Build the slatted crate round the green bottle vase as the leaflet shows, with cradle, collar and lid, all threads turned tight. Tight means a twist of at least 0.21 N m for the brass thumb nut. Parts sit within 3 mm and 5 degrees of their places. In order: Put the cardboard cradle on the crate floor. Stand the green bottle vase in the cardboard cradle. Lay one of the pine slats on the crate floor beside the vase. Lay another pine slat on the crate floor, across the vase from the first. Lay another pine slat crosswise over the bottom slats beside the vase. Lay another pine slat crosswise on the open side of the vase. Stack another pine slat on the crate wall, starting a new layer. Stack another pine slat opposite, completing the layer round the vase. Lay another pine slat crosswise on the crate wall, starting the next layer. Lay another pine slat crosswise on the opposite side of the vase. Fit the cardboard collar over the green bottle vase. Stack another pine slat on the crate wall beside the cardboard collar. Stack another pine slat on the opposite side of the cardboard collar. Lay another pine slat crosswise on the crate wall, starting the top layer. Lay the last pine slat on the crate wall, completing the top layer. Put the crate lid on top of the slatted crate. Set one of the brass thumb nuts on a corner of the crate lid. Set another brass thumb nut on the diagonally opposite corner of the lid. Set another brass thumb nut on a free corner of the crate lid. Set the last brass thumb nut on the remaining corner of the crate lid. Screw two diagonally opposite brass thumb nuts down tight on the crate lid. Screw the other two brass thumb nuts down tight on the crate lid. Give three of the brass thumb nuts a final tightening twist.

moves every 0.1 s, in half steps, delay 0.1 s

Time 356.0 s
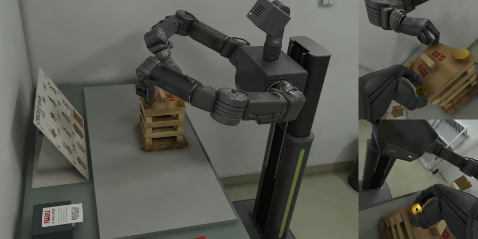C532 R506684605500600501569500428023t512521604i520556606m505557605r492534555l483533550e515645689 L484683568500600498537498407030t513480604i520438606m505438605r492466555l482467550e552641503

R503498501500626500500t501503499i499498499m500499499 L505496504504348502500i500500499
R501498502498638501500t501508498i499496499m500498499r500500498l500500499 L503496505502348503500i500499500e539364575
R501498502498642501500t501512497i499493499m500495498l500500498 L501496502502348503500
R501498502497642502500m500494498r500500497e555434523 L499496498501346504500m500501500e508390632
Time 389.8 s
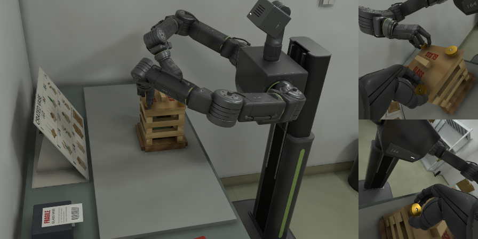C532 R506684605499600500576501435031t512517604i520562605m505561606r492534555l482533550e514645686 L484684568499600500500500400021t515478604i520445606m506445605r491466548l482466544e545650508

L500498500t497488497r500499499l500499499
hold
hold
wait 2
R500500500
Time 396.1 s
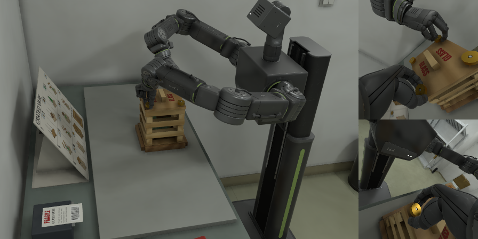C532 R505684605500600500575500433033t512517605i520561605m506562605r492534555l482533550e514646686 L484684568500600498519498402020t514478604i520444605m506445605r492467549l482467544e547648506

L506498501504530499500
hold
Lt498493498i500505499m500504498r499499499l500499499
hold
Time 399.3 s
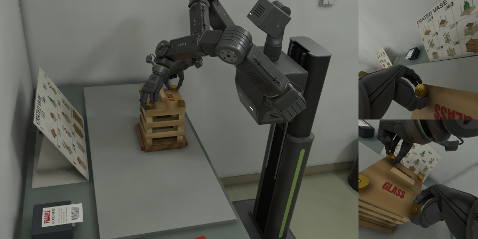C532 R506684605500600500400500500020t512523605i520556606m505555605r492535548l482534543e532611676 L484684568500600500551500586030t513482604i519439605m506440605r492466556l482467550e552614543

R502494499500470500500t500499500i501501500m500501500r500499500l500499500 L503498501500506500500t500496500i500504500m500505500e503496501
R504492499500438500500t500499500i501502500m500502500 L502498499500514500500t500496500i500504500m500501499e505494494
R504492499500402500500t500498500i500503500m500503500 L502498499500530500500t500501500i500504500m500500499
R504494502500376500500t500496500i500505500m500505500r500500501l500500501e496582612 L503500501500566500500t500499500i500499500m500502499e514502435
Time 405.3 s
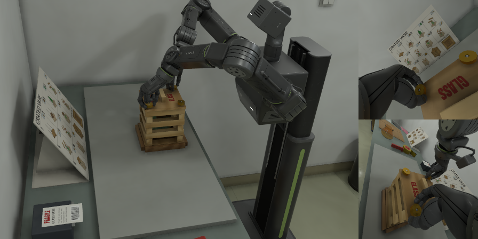C532 R506683605500600502465502406032t513517604i520562606m505561605r492534551l482534546e528634699 L484685568501600499599499515021t513477604i520444605m505444606r492467553l482467548e557619518

R498498501494356499500r500500503l500500501 L503498501503654501500t500488497i499505499r500500498
R500498500496354498500l500500501e437550451 L502498499502654503500m500507498r500500498l500500498
R503500501495354496500r500500502l500500501 L502498499504654502500
R504500499495360496500r500500502l500500501 L502498499504654502500r500500498l500500498
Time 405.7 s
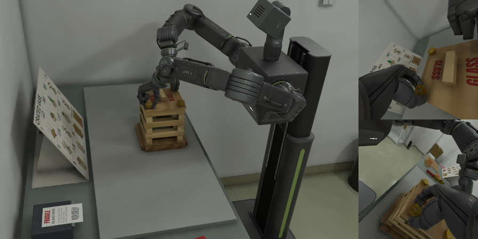C532 R505684605499600502540502408032t513517604i520562606m505561605r492534554l482534547e520643694 L484684568501600498578498438021t512478605i520444605m505444605r492467550l482467545e556635503

R506502498498396497500l500500501 L502498499504656502500e436600517
R504504499498438497500l500500501 L501498502506650501500
R504504499l500499502 L504498502506612501500m499506498r500499499l500499499
Rl500500501 L504498502506568501500
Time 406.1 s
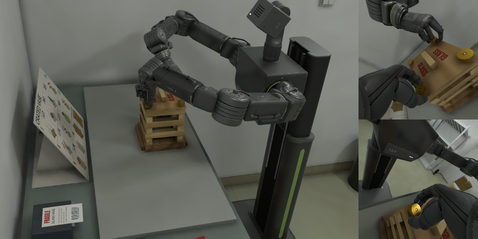C532 R506684605500600500576500434032t513517604i520562606m505561605r492534556l482533549e514646686 L484685568500600499513499401020t514478605i520444605m505445605r492466549l482467544e547649506

Rl500500501
L504498502
Lt498487496r499499499l500499499
hold
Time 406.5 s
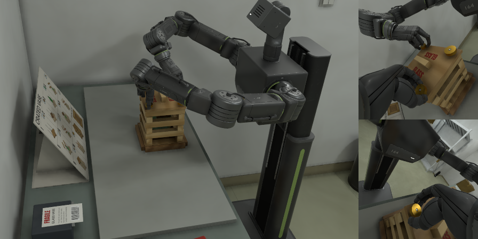C532 R506684605500600500576500435032t513517604i520562606m505561605r492534556l482533550e513646686 L484685568499600501499501400020t514478605i520444605m505445605r492466548l482466543e545650508

Rt500503500i500496499m500498500 Lt498490498i500504499m500504499
R503498501500502500500t500505500i500493499m500496500 L504498502497496499500t500497500i500501500m500501500r501500500
R501498502500504500500t500505500i500494500m500496500 L503496501497492499500t501500500i500499500m500499500r501501501l500501501
Rt500504500i500496500m500496500 L503494501500484500500t501501500i500498500
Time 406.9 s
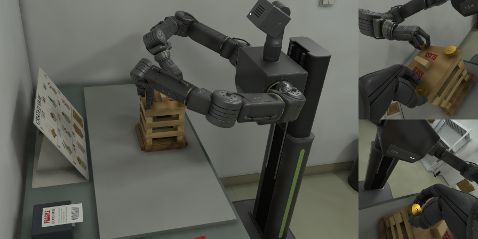C532 R506684605500600500576500435024t513520605i520557605m505558605r492534556l482533550e514646686 L484684568500600500501500400022t513479605i520443605m505444606r492465548l482465543e545650508

R503498501501506502500t500499500i499500500m500496500 L503492501500470500500t501501500i500498500m500498500e514484485
R503498501501514502500t500502500i499498500m500499500 L503492501500434500500t500502500i500497500m500497500e535466469
R503498501501530502500t501507498i499496499m500498499r500500499l501500499 L502492499500396500500t500504500i500496500m500495500r500500501l501500501e553438464
R503498501500564500500t501510498i499495499m500497499r500500497l501500498e528486541 L503494501500366500500t500503499i500497500r500500502l500500501
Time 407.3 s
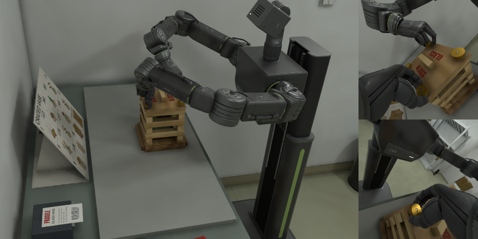C532 R506684605500600501571500430023t512521605i520556605m505557605r492534555l482533550e514646687 L484684568500600499529499404028t513482605i520440605m505441606r492466549l482466544e549645504

R503498501500598500500m500496499 L504494502501354502500t499502499r499499504l501501504
R503498501498624501500t502509498i499494499m500496499l500500498 L506496501502348503500m501499500r499500504l500501504
R504498502498636501500t502510498r500500498l500500498e563458561 L506496501502348503500t499500500r500500502
R503498501498642501500t502511497i499493498m499495498r500500498 L503496501502346503500r500500502
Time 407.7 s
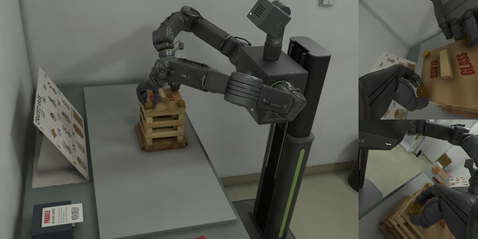C532 R506684605500600502521502402021t512522604i520556606m506556605r492534552l482533547e522642697 L484683568502600499589498454032t513484604i520438605m505439606r492466553l482467548e558627507

R503498501498642501500t502512497m499494498r500500498l500500498 L502496499501346504500r500500502l500500501
R503498501497644502500t503512497i499492498r500500498 L499496496498344504500l500500501e478444620
R503498501497644502500r500500498l500501498 L498496497496342505500l500500501e458476616
R503498501497644502500t503511497r500500498 L498498497495342503500r500500501e452492628
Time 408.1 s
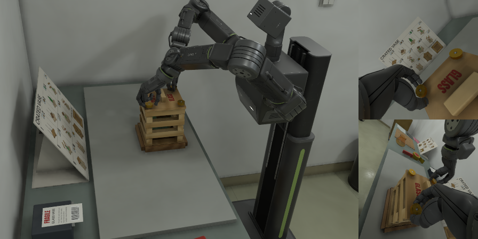C532 R506684605501600502448502415020t512523604i520556606m505556605r492534550l482534545e530630698 L484683568502600501594498534032t512483604i520438605m506439606r492466555l482467549e557615524

R502500499499644503500 L502502499495352503500l501500501e456496637
R502498499501644504500 L504504502495390503500e473496616
R502498499501638504500r500501499l500501499e499418372 L507504503
R502498499501604504500 Le495498542
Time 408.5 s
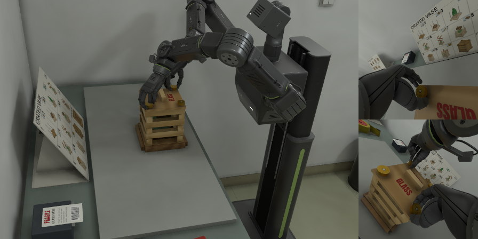C532 R506684605502600500403502474020t513523604i520556606m505555605r492534549l482535544e532615683 L484684568500600500554500584032t512483604i520438605m506439606r492466555l482467550e552614541

hold
R503498501502526503500
Rr499501499 L503500501500498500500
hold
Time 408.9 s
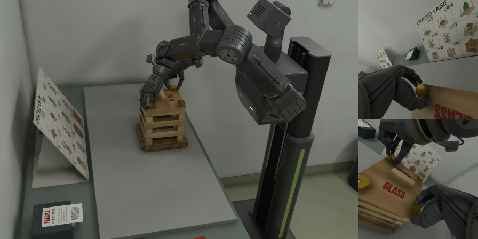C532 R506684605500600500400500501020t512523604i520556606m505555605r492535548l482535543e532612676 L484684568500600500551500586032t512483604i520438605m506439606r492466555l482467550e552613543

hold
R502500499500498500500t501509498i499494498m500497499 L502498499500502500500t500497500i500503500m500504499
R502498499500494500500t500503500i500498500m500499500 Lt500495500i500505500m500506499
R502496499500484500500t500499500i500501500m500501500 L502498499500504500500
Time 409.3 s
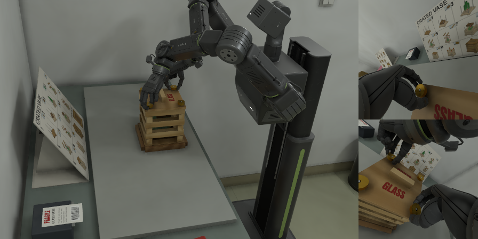C532 R506684605500600500400500500021t512522604i520556606m505555605r491535547l482535543e532612676 L484684568500600500551500586027t513481604i520441605m506442605r492466555l482467550e552613543

R503494501500470500500t500499500i500501500m500501500 L502498499500506500500t500496500i500505500m500505500
R503492501500436500500t500498500i500502500m500502500 L503498501500514500500t500501500i500505500m500499500
R503492501500402500500t500498500i500502500m500503500e498560596 L503498501500530500500i500505500m500499500
R504494499500376500500t500496500i500504500m500504500e495582610 L503500501500566500500t500496499i500501499m500502499
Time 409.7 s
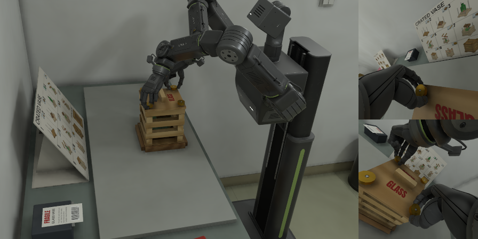C532 R506684605501600501404501473026t512520605i520558606m505558605r491535547l482535543e531616684 L484684568500600500556500583024t513481605i520445606m506443605r492466555l482467550e553613542

R503496501498362501500t500498500m500504500 L503500501502604499500t501491499i499503499m500505499r500500499l500500499e515522383
R502496499497358502500t500498500i500503500m500502500r500500501l500500501 L504498499502634499500r500500497l500500498e516544346
R499496498496356501500r500499505l501498503 L504498499502648499500t500492499i499505499m500505499
R498496497496356501500l500499503 L503498498501652502500t500492498i499507498m500506498l500500498
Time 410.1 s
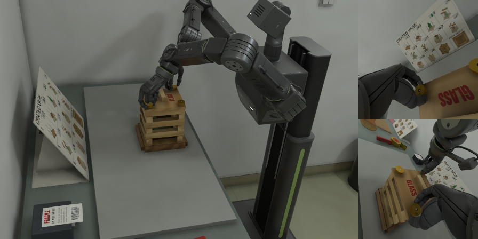C532 R506683605501600502448502415032t512517605i520562606m505561605r491535549l482535544e529630698 L484684568502600500594499535022t513478605i520444606m506443605r492466553l482467548e555617523

R497496499496362501500m501501500r500499503l500498504 L502498499502648503500t500491497m499507498r500500498l501500498
R500498500494384499500i500499500r500500502l500500503 L502498499502624503500t500489497r500500498
R503498501494412499500l500500501e465538480 L503498498502594503500t501488497r500500498l500500498e502564436
R504498499496434498500r500500502l500500501 L503498498502570503500r500500498l500500498
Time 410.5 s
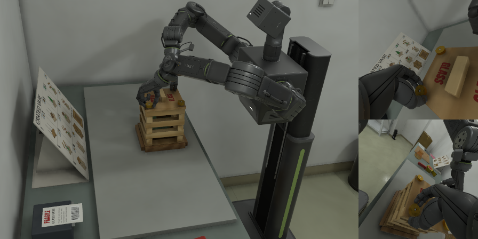C532 R505683605500600501510501401032t512517605i520562606m505562605r491534553l482534548e523641698 L484684568501600499594499466021t513478604i519445605m504445605r492466551l483467546e557628506

R504498499497446499500 L502498499501558502500t500488497r500500498
R504498499499450498500r500500502 L502498499503552501500
R502500499500446500500l501500501 L502498499502556499500t499488497r500499498l500499499
R502502499500424500500r500500501e463512450 L502498499502582499500
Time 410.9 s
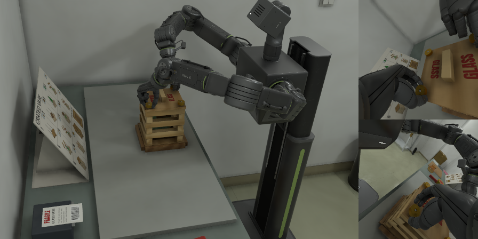C532 R506683605500600500539500408032t512517605i520561606m506562605r491534555l482533549e520643695 L484684568500600499579500439021t513478604i519445605m504445605r492466549l482467544e556636502

R502504499500402500500 L502498499500612500500
R502504499500416500500 L502500499500638500500e442580528
R502506499 L502500499503642501500t498488497r499499499l500499499
R502504499500476500500l500499501 L503498501504610499500
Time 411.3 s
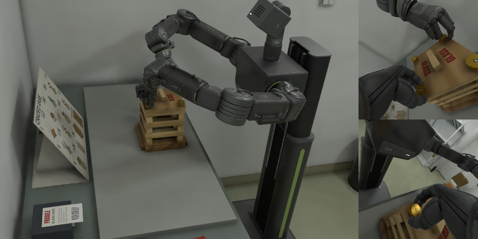C532 R506684605500600500574500432032t512517605i520561606m506562605r491534555l482533549e514645687 L484684568500600498528498404020t514477604i520444605m504445605r492465548l482466544e549647504

Li499508498m501505498
hold
R504500499500500500500
Lt499491497i499506498
